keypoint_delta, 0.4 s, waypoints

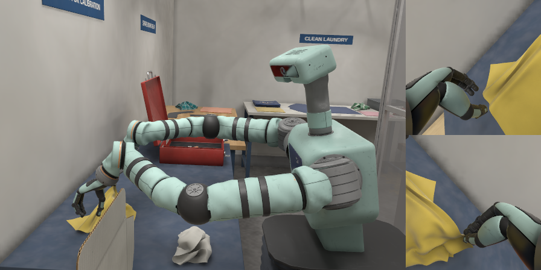R -296 453 1175, 0 100 0, -100 0 3, 0, tips 11 30 105, 18 38 104, 3 39 105. L -303 464 967, 0 100 0, 100 0 -3, 30, tips 12 -18 104, 18 -61 105, 4 -61 106. Base. Camera 528, 1 23 97, 100 -4 0

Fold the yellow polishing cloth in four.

R499509506499500500499500500t502514496i499496498m500497498 L499510507515500499483499500t500508500i500492500m500492500 B500500500
